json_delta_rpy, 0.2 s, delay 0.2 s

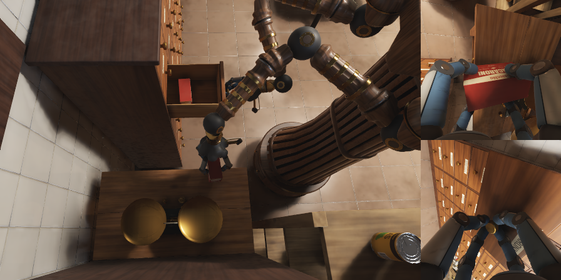R 619 -140 186, 82 -19 -54, 41 -46 78, 17, tips 0 -18 178, 19 0 178, 0 19 178, -18 0 178. L 708 229 178, -3 28 -96, -78 60 20, 83, tips 0 52 178, 50 1 178, -2 -51 178, -51 -1 178. Camera 778 520 1313, -5 -33 -94, -100 4 4

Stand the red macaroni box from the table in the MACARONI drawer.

{"right": {"position": {"x": 0.0, "y": -0.1, "z": 0.0}, "grip": 0.01}, "left": {"position": {"x": 2.2, "y": -31.6, "z": 36.8}, "rotation": {"roll": -0.1, "pitch": -0.3, "yaw": -0.4}, "grip": 0.35, "index": {"index_x": 0.0, "index_y": -1.2, "index_z": -0.4}, "middle": {"middle_x": 1.9, "middle_y": 0.0, "middle_z": 0.0}, "ring": {"ring_x": 0.0, "ring_y": 1.3, "ring_z": 0.0}}}
